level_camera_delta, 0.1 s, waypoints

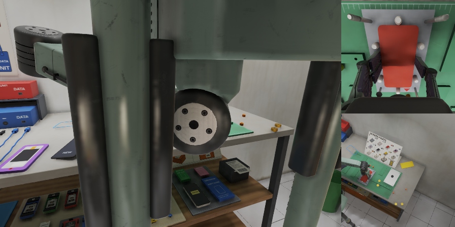R -18 246 683, 0 100 0, -93 0 -36, 73. Base. Camera 284, 0 28 96, 100 -1 0

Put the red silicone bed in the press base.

R500500500500500500510 B500500500
